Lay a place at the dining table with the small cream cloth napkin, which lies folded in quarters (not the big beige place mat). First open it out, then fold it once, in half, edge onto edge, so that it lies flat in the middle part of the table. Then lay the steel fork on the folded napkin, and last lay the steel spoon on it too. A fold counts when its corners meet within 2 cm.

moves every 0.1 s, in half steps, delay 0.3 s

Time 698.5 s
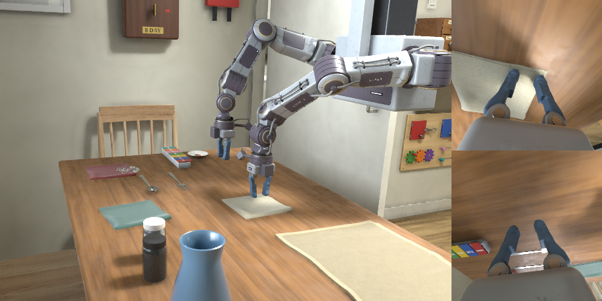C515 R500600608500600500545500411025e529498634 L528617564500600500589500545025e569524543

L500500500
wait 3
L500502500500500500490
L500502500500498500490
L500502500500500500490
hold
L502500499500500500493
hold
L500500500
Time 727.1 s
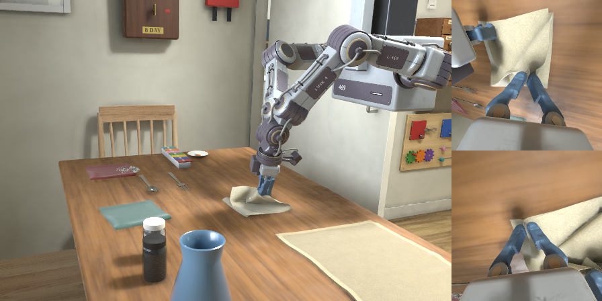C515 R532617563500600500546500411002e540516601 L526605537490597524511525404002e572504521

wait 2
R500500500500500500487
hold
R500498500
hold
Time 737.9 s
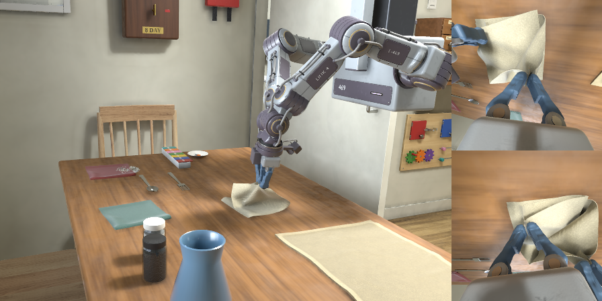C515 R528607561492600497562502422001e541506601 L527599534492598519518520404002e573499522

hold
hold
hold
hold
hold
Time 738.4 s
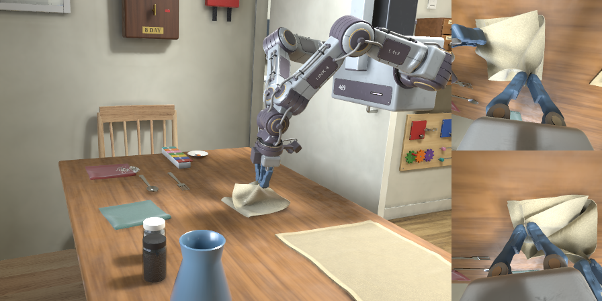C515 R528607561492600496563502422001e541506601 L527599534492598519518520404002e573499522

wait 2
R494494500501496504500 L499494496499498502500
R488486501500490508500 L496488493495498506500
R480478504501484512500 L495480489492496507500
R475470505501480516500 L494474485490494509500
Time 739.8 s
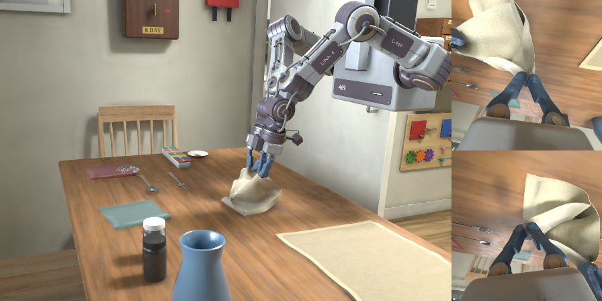C515 R519595563472596493580519443001e545494602 L525589528479598506522510403002e577487525

R451446504503460532500e506466519 L483454472482490518500
R448448501503462530500e497474524 L479456471482492516500
R445452498503462532500e496480522 L472456469480492518500
R438452493504464534500 L464458465482492522500
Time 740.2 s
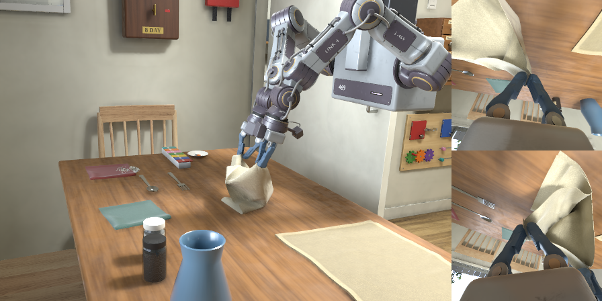C515 R511586564458590487586534462001e547487605 L523581524470595495527504404002e580482527

R426454489505470538500 L453458460485492525500
R414454484508474541500e499506496 L440460453486494531500
R405458476509478545500e492520494 L426462449487496533500
R400464471509478545500 L420466447487496535500
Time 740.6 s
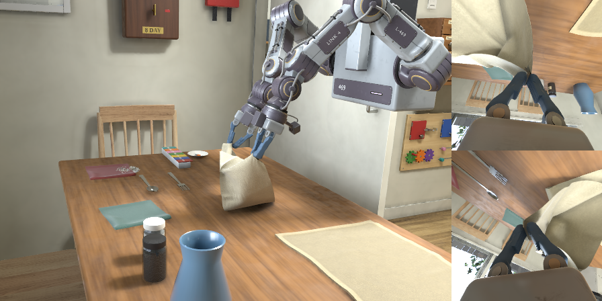C515 R502578564447582479584550481001e546484607 L518574519460590484531497405002e582479530

R397468468509480545500 L413470446489496534500
R394468467510480547500e480548487 L411472445489496534500
R394470467510480547500e478554490 L410472443489496534500
R397470468508480548500e478558490 L411472445488496537500
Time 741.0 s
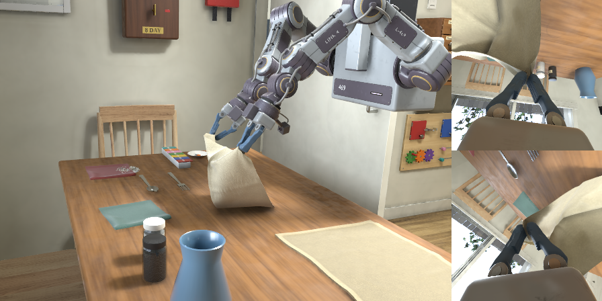C515 R487571560432569475572569494001e545488606 L506568511446581477534497406002e580482529

R401472469507480544500e477560494 L416474448489496534500
R410472470506482542500e479560498 L423474452489496533500
R426474476506484536500 L434474461491496528500
R440474482505488532500 L447474468493498525500
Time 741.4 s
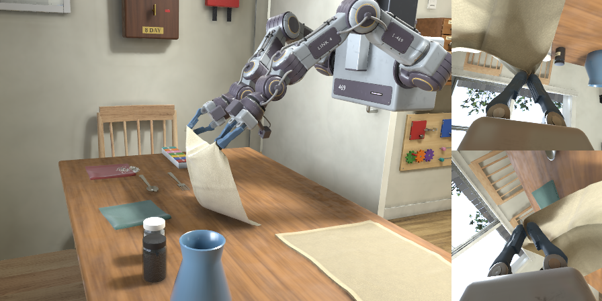C515 R470567555420552470553585505001e542497604 L492563503432568472537498407002e576489526

R454470485503492524500 L460470477493498519500
R462464486499494519500 L467464481494500514500
R469456488496498514500 L473456485495500512500
R476454490495498512500 L476454488495500510500
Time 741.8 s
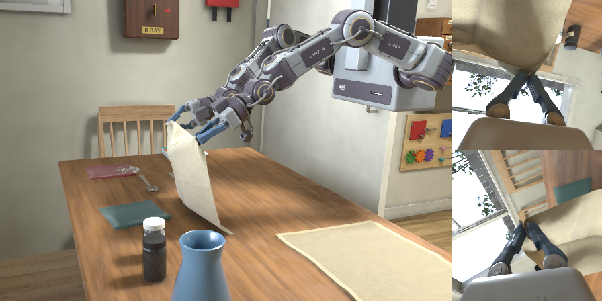C515 R458562551414537465535593512001e540504604 L482559497423556468539500408002e574496525

R483454492495500510500 L483454491497500509500
R486460494497500509500 L488460493496500507500
R493472496 L493472496
R495486497 L495486497
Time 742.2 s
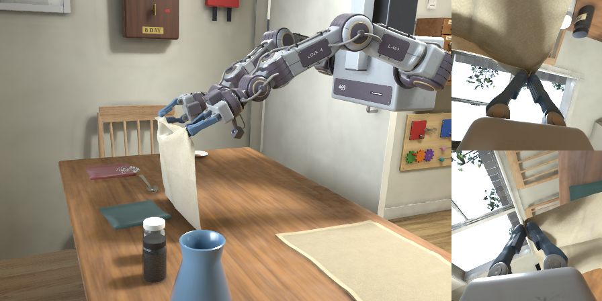C515 R454556549412529463527596512001e540505603 L477553494420550466539500408002e573496525

hold
R500498500498500501500
R500500500
hold
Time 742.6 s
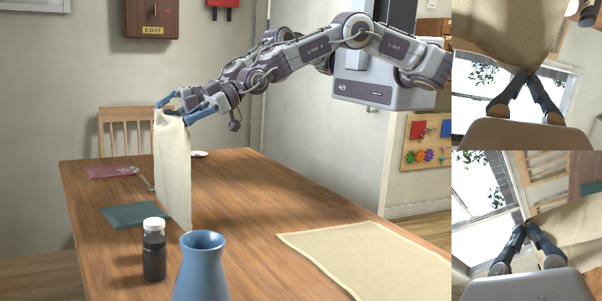C515 R452551549411526463524597511001e540504603 L476548493419547465539500408002e574495525

hold
hold
hold
hold
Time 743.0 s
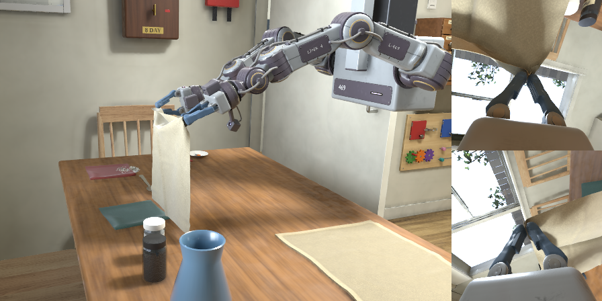C515 R452551549411526462524597510001e540504603 L476548493419547465539499408002e574496525

hold
hold
Re492502509
Re480504525
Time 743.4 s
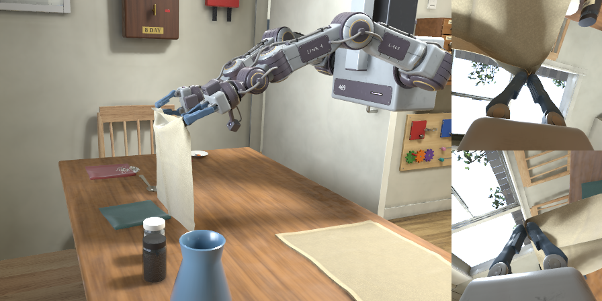C515 R452551549411526462524597510001e540504603 L476548493419547465539499408002e574496525

R500500500e470510538
Re464516548
Re465522550
Re466528548
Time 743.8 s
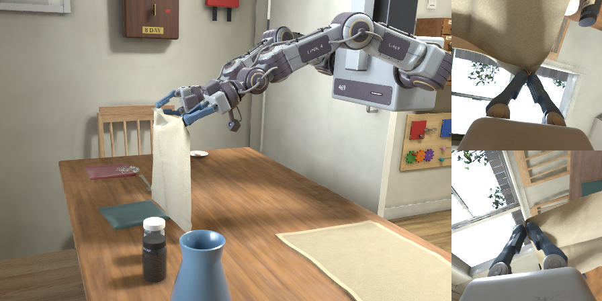C515 R452551549411526462524597510001e538505606 L476548493419547465539499408002e574495525

Re469534549
Re472538546
R501500504e475536543 L504500501
R511502509 L514506506502500499500
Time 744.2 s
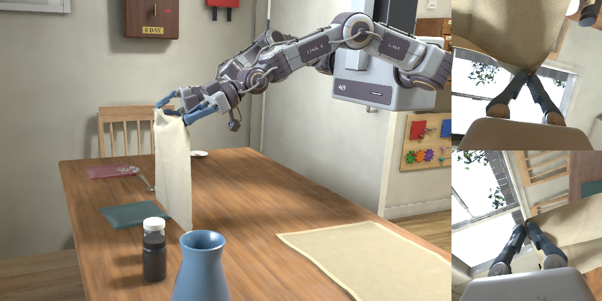C515 R452551549411526462524597510001e532508614 L476548493419547465539500408002e574496525

R525508515 L531512512503500497500
R542516521 L547518519505500494500
R555522525 L562524525503500491500
R567526530 L572528531503500489500
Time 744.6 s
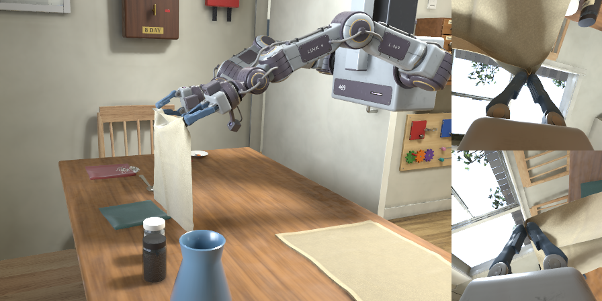C515 R453552549411526463524597510001e529512620 L477549494419547466539500408002e574494525

R575528534 L581532534504500486500
R582532538e490494545 L588536536506500486500
R589534540 L591538540508500483500
R592538542 L594540541509500481500
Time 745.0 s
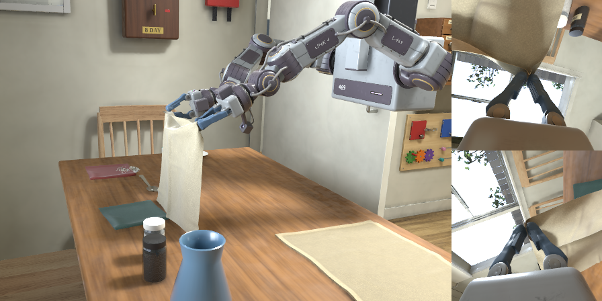C515 R462555553411526462524597510001e527510627 L486552498421551467539500408002e578486526

R594540541 L594542541508500479500
R594546541 L595548541510500478500
R595554541 L596556542510500476500
R596562542 L599566544511498474500
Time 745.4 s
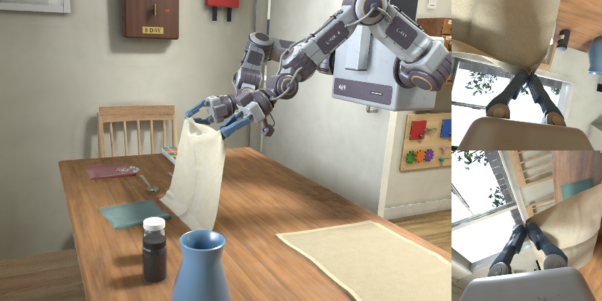C515 R476560559411526462524597510001e526510633 L501558504426559469539500408002e582479528

R599570544 L599572544510500472500
R599576544 L599580544512500471500
R596584542 L598584542514500469500
R593588539 L595592541515500466500
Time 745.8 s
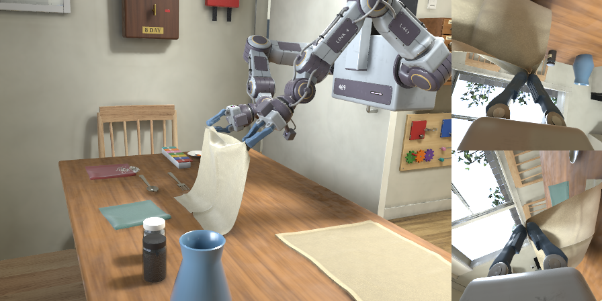C515 R491568566411526462524597510001e526514635 L516567510434570472539500408002e584476529

R589592538 L591594540516500464500
R586594537 L587598539516500462500
R581594534e521564452 L582598536516500462500
R572586531 L577594534516500464500
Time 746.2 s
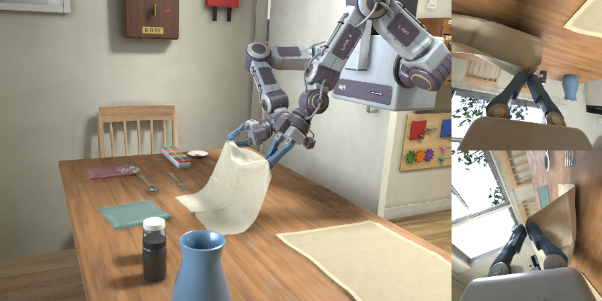C515 R506581572411526462524597510001e526522631 L531581517447582477539500408002e582479528

R560576528501500502500 L570588531516500464500
R551564523499500504500 L562584527515500466500
R541556519498500507500 L557580525515500466500
R534546515 L551572523514500469500
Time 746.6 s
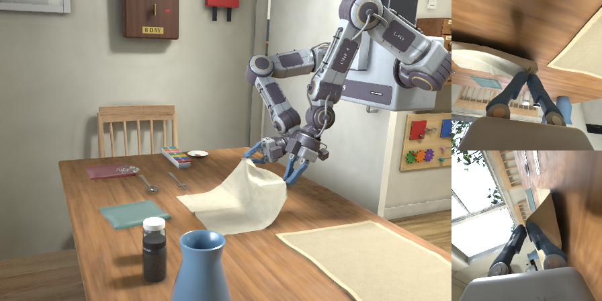C515 R519596577411525462524597510001e530532623 L544596522464592485539500408002e577487526

R529538512497500505500 L546564520512500471500
R524530510497500505500 L536554516513500473500
R522522510498500507500 L531546514511500474500
R519516507498500507500 L526538511510500476500
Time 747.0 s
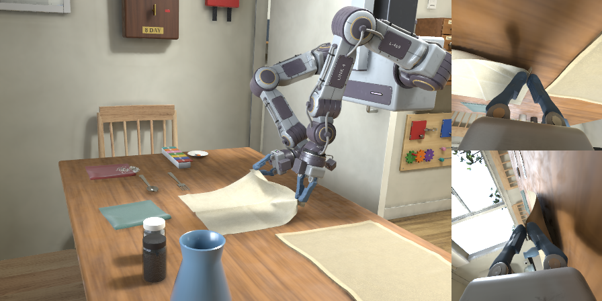C515 R525604580410522462521597509001e533540619 L553609526482598492539500408002e574496524

R514512506 L521530508509500481500
R509508503499500502500 L514520506507500488500
hold
hold
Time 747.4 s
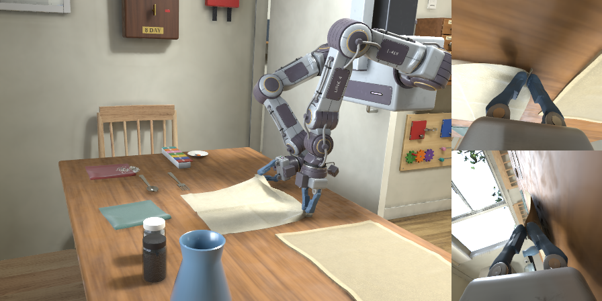C515 R529608582410519462517598507001e536544617 L558616528496600498539500408002e572502523

hold
hold
hold
hold
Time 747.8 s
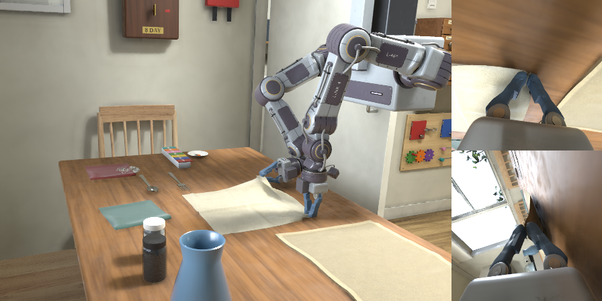C515 R530609582409518461516598507001e537545617 L560618529500600500539500408002e572503523

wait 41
R501500502500500500535 L500500500500500500532
L499500498
L501500496
R500500500 L503500491
L506502486
L509502483
L509504483
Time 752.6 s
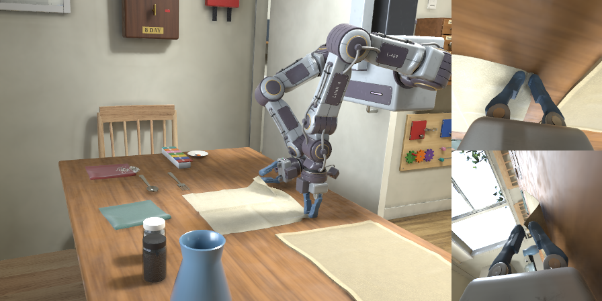C515 R530609582409518461516598507015e537545617 L560618528500600500539500408014e572503522

L508504485
hold
L505504494
L503504497
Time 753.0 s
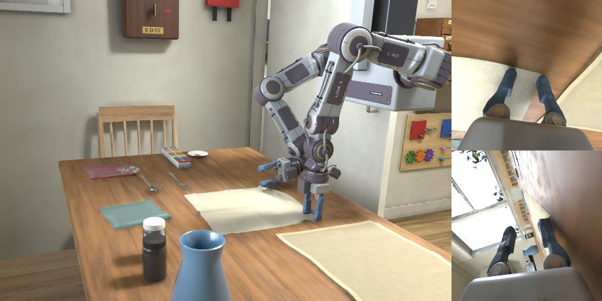C515 R530609582409518461516598507036e537545617 L561617526500600500539500408034e573503521

hold
hold
R504496501501494496489
R509490502503486489500
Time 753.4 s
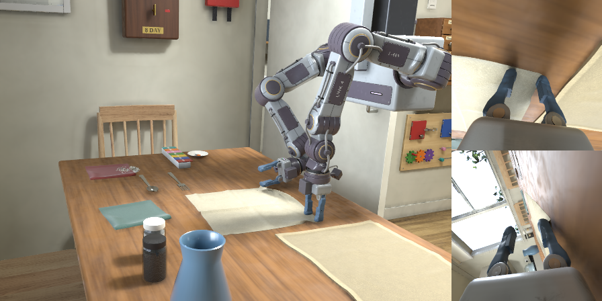C515 R530609582409518461516598507036e537545617 L561617525500600500539500408034e573503520

R513482500504476480500
R513478500505472474500
R511482501500480466500
R504486501493492462500
R502492499487504458500
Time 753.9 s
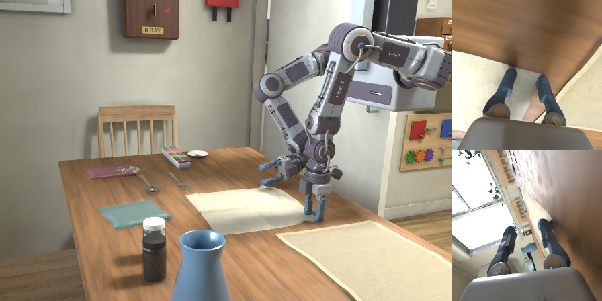C515 R531607582414524454522597510036e534538615 L561617525500600500539500408034e573503520

R499492498484508455500
R497492497484510455500
R497492497484510455500
R495494497484512455500
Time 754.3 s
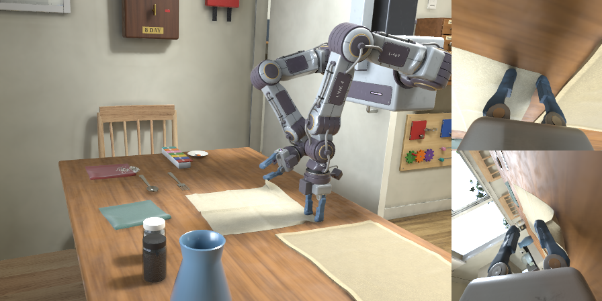C515 R532605582423539449541591507025e532528615 L561617525500600500539500408034e573503520

R497494497482512453500
R496494495482510453500
R496494495482510453500
R494494495484510455500
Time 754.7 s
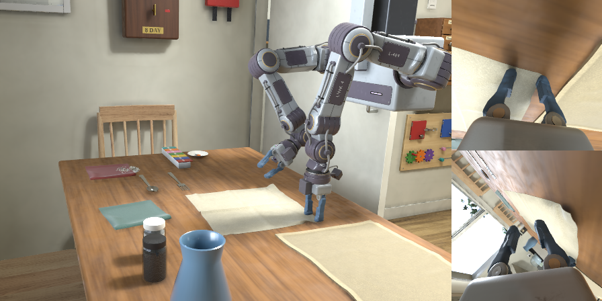C515 R531604582432553449563578497025e530518616 L561617525500600500539500408034e573503520

R494494495484510455500e532436461
R494496493484512455500
R493496492484512455500e497468518
R493498490490518459500
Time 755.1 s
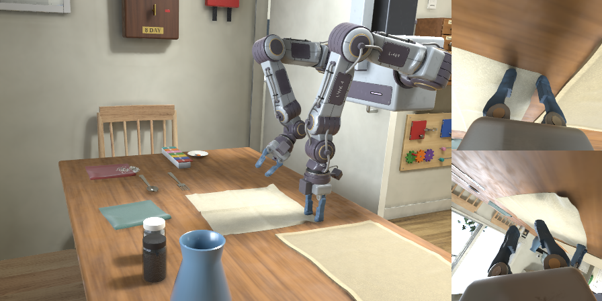C515 R530603581444563447580559485025e535507609 L561617525500600500539500408034e573503520

R491500490497524463500
R490502488505530467500
R488504487509536468500
R486504488512538471500
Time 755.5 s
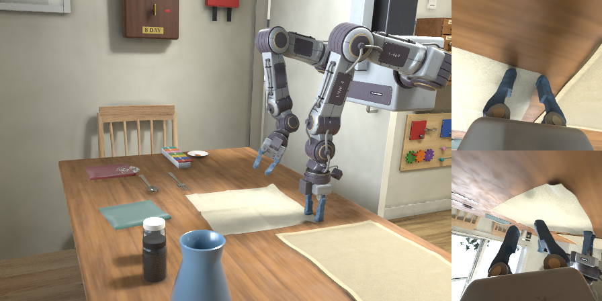C515 R529602580455571446589537475025e535502612 L561617525500600500539500408034e573503520

R486506488514540471500
R486508488514540471500
R487510485514540471500
R489510484514540471500
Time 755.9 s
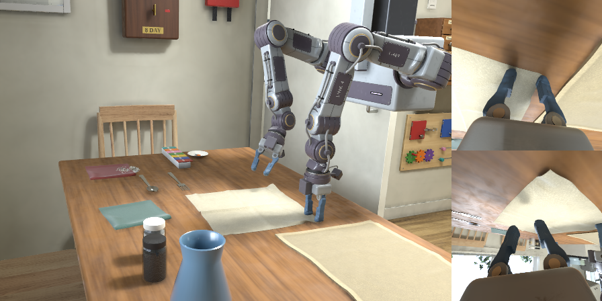C515 R527603578460581457589523459025e535499613 L561617525500600500539500408034e573503520

R489512484514540471500
R489512484512538471500
R491512484512538471500
R491510484512538471500
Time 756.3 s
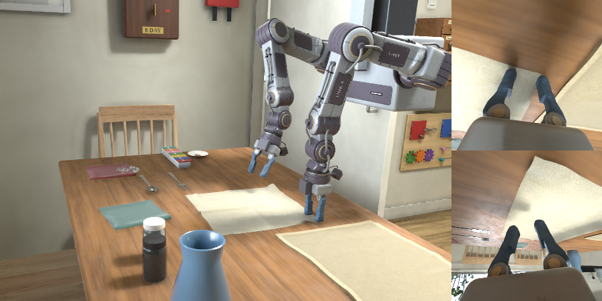C515 R525605575466590472581512442025e536499611 L561617525500600500539500408034e573503520

R491510484514538471500
R491510484512538471500
R491510484512538471500
R491510484512538471500
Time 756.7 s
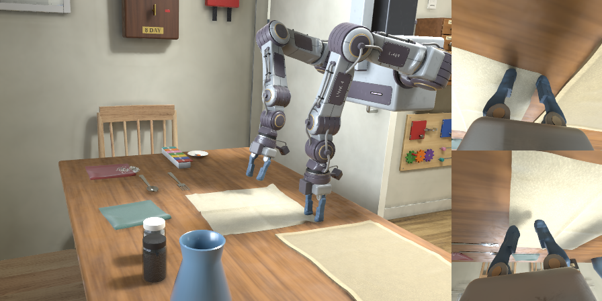C515 R523607573476596484568505427025e536502610 L561617525500600500539500408034e573503520

R491510484512538471500
R494510485512532476500
R494508487509524481500
R498504492505516488500
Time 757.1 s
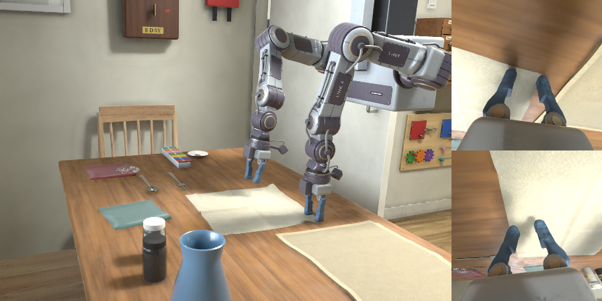C515 R522608570490599495552501414025e536506608 L561617525500600500539500408034e573503520

R499502496
hold
hold
hold
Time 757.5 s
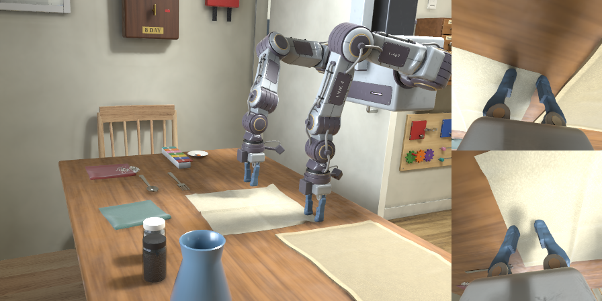C515 R521610569499600500540500408025e536510607 L561617525500600500539500408034e573503520

R500492500 L502496499
R500486500 L502490499
R500486500 L500488500
hold
hold
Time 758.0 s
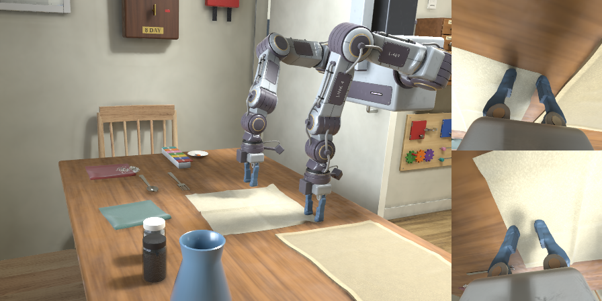C515 R521609568500600500539500408025e536509607 L561617525500600500539500408034e573502520

hold
hold
R495484497500512500500 L495486497500512500491
R488472495500524500500 L488472495500524500500
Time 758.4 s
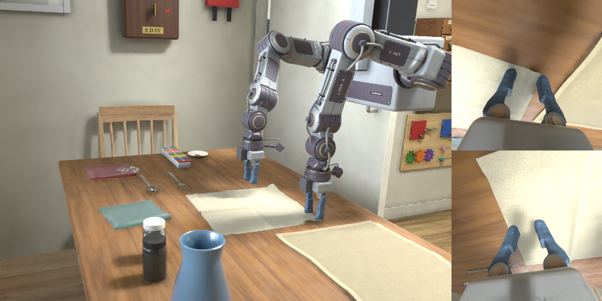C515 R521608568500600500539500408025e536508607 L561616525500600500539500408034e573501520

R484466496500536500500 L481464491500536500500
R480472497500544500500 L473468487499542498500
R483484499500548500500 L471476486499548498500
R484494503500550500500 L471486486500550500500
R485500505500550500500 L468492484500550500500
